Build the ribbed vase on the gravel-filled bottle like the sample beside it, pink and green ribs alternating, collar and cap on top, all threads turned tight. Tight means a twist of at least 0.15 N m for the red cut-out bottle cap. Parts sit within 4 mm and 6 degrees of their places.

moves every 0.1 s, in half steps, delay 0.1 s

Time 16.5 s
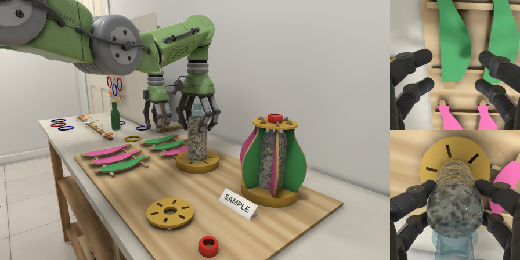C516 R501544428500600500421500561037t519474646i518528646m482527646r482471646e460493363 L465557477500600500561500421049t518533646i518468647m482468647r482533647e406487427

R497494497i500478493r500521494
R500492497t499516495m500479493
R506488497
R513486496t500517494i500475492m500477492r500523493
R518486493
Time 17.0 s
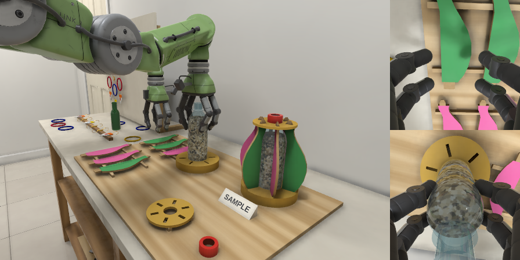C516 R502543427500600500421500561037t519474646i518528646m482527646r482472646e461492363 L465557477500600500561500421049t518533646i518468647m482468647r482533647e406487427

R525488488
R530488487t499517494
R528492488
R524496490
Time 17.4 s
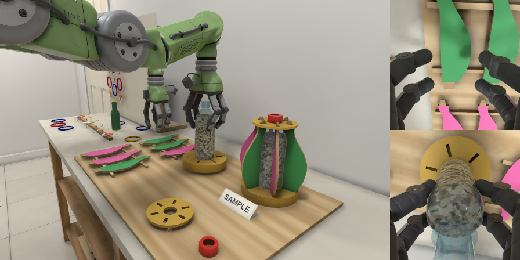C516 R509542425500600500421500561037t519474646i518528646m482527646r482472646e464491363 L465557477500600500561500421049t518533646i518468647m482468647r482533647e406487427

R515500493
R508502494
R501502496
R499500499
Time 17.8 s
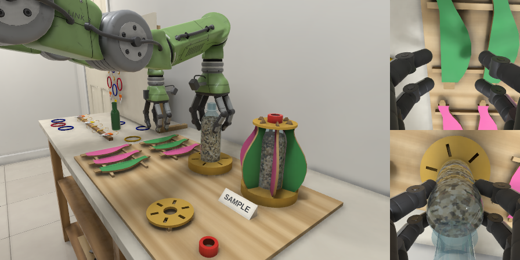C516 R511544424500600500421500561037t519474646i518528646m482527646r482472646e465491363 L465557477500600500561500421049t518533646i518468647m482468647r482533647e406487427

hold
hold
hold
R497498497t499509497i500487497m500488497r500512497
Rt500499500i500499500m500499500r500501500
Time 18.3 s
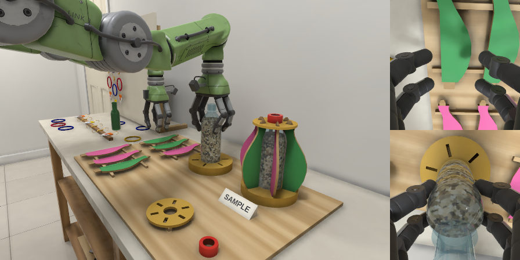C516 R511544424500600500421500561038t519474646i518528646m482527646r482472646e465491363 L465557477500600500561500421049t518533646i518468647m482468647r482533647e406487427

Ri500501500m500501500r500499500
Rt500499500i500501500m500501500r500499500
Rt500499500i500502500m500502500r500499500
Rt500498500i500502500m500502500r500498500
Rt500490500i500509500m500509500r500491500
Rt499484500i500513500m500516500r500484500
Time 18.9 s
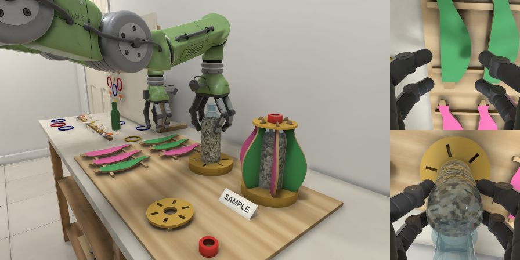C516 R511544424500600500421500561045t519471647i518531647m482531646r482469646e465491363 L465557477500600500561500421049t518533646i518468647m482468647r482533647e406487427

Rt499488500i500510500m500513500r500485500
Rm500506500r500494500
hold
Rr500502500
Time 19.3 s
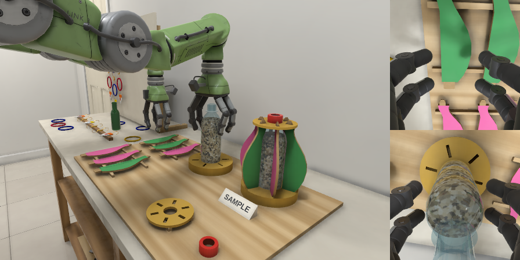C516 R511544424500600500421500561069t518457647i518542647m482543647r482456647e465491363 L465557477500600500561500421049t518533646i518468647m482468647r482533647e406487427

Rr500502500
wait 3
R499494499
R499486499
R499472499
R499458499
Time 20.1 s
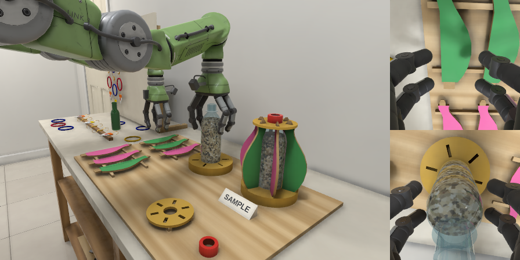C516 R511542424500600500421500561069t518457647i518542647m482543647r482457647e465490363 L465557477500600500561500421049t518533646i518468647m482468647r482533647e406487427

R499444499
R499434499
R499434499
R497444497
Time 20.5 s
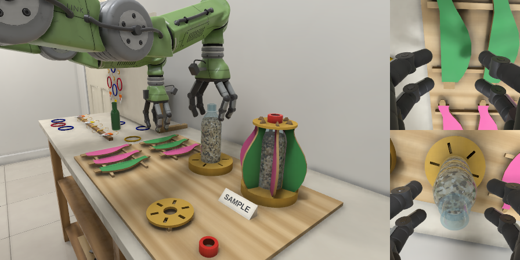C516 R511530424501600500421500561069t518457647i518542647m482543647r482457647e466484364 L464557477500600500561500421049t518533646i518468647m482468647r482533647e406487427

R491460492
R481474482
R468486469
R456490457
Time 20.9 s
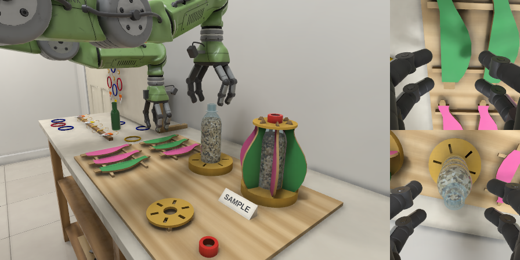C516 R509523422501600500421500561069t518457647i518542647m482543647r482457647e463481361 L465557477500600500561500421049t518533646i518468647m482468647r482533647e406487427

R448494450
R448496450
R456498460
R468498472
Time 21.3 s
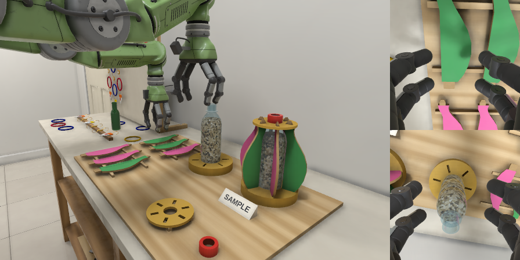C516 R499522412501600501421500561069t518457647i518542647m482543647r482457647e455483351 L464557477500600500561500421049t518533646i518468647m482468647r482533647e406487427

R483498483
hold
hold
hold
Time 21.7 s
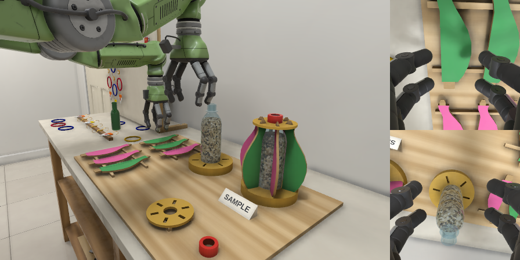C516 R496521409501600500421500561069t518457647i518542647m482543647r482457647e454483349 L465557477500600500561500421049t518533646i518468647m482468647r482533647e406487427

hold
Rt500506500i500494500m500494500r500506500 L499506499
Rt500511500i500489500m500489500r500511500 L499514499
R499500499t500512500i500488500m500488500r500512500 L499526499
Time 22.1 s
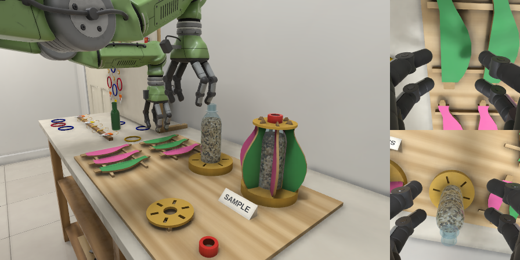C516 R496521409500600500421500561064t518460647i518540647m482541647r482459647e454483349 L465558477500600500561500421049t518533646i518468647m482468647r482533647e406487427

Rt500512500i500488500m500488500r500512500 L500534500
Rt500512500i500488500m500488500r500512500 L500540500
Rt500508500i500492500m500492500r500508500 L501538499
Rt500508498i500488497m500487497r500512497 L500532497503500500500
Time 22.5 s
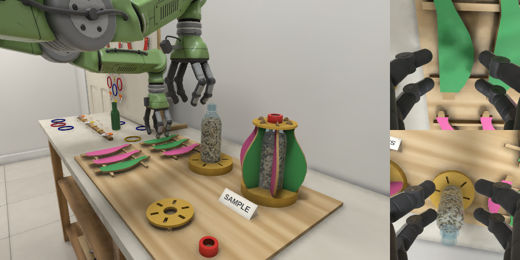C516 R496522409500600500421500561034t518476647i518526647m482526647r482474647e454483349 L465566477500600499561499421049t518533646i518468647m482468647r482533647e407489428

Rt500502500i500498500m500498500r500502500 L499524499
Rt500503499i500496499m500496499r500504499 L499516499
Rt500512496i500484494m500484494r500516494 L499508499
Rt500500501i500500501m500500501r500500501 L499504499
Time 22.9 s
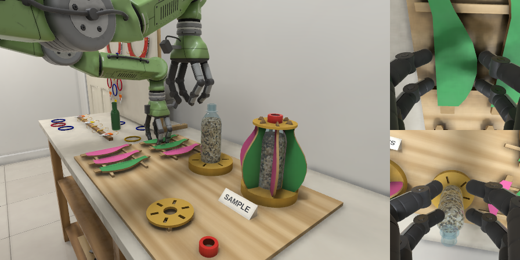C516 R496522409500600500421500561023t518481646i518519646m482520646r482480646e454483349 L465571477500600500561500421049t518533646i518468647m482468647r482533647e408490428

Rt500503499i500495499m500494499r500505499
Rt500493503i500509504m500508504r500492504
Rt500496501r500495502
R497498500 Lt500498500i500503500m500503500r500497500
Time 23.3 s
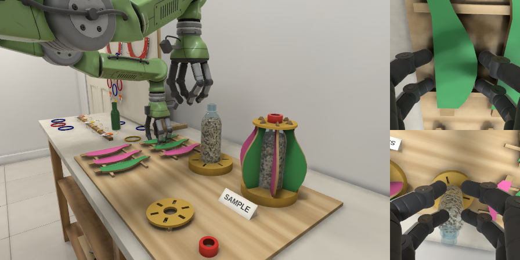C516 R496522409500600500421500561017t518482646i518516646m482516646r482484646e454483349 L465571477500600500561500421049t518533646i518468647m482468647r482533647e408490428

R497498506m500503500 Lt500495500i500505500m500505500r500495500
R497494514 Li500505500m500505500
R496492524500502500500 Lt500495500i500505500m500505500r500495500
R493488535501502501500 L497498500t500495499i500508498m500508498r500492498
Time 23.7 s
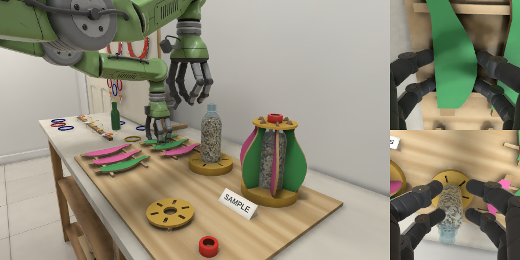C516 R496521411500600500421500561024t518480646i518520647m482520646r482480647e454482351 L465571477500600500561500421043t518529647i518471647m482471647r482530647e408490428

R492486545504502504500 L497490500t500483495i500525491m500525491r500476492
R491486550507502507500 L497480503t500472489i500539482m500539482r500462483
R489488548512502514500e522496529 L500464506499502499500t500472489i500539482m500539482r500462483
R488492544517502520500e523498522 L500452506497504497500t500473489i500536484m500537484r500463484
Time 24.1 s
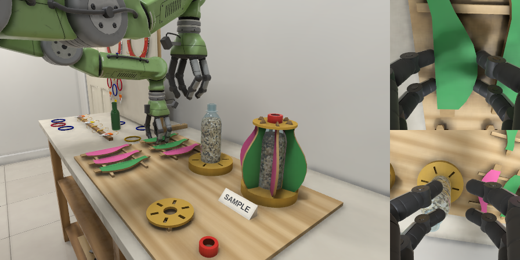C516 R494519421496600503422495562024t518480646i518520647m482520646r482480647e458481358 L465569478500600500561500421038t519528646i518473646m482473646r482527646e407489428

R486496543522504524500e523508514 L503452497494512492500t500475490i500535485m500535485r500465485
R485496541523504525500 L507464487490524485500t499476491i500534486r500466486
R484498540524502527500 L514480474486536478500m500534486
R486496540524502527500 L518492464481546471500
